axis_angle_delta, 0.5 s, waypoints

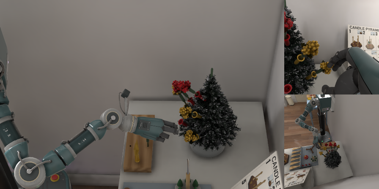R 664 -302 248, 62 23 -75, 70 -59 40, 41, tips 15 19 124, 24 74 125, 6 75 125, -9 40 66, -21 39 60. Camera 466 -1380 1530, 7 70 -71, 98 -17 -6

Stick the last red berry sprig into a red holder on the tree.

position: -5.8 7.9 -2.8; rotation: -0.69 0.10 0.71 33.4; thumb: 0.0 0.0 0.0; index: 0.0 -0.1 0.0; middle: 0.0 0.0 0.0; ring: 0.0 0.0 0.0; little: -0.1 0.0 0.0
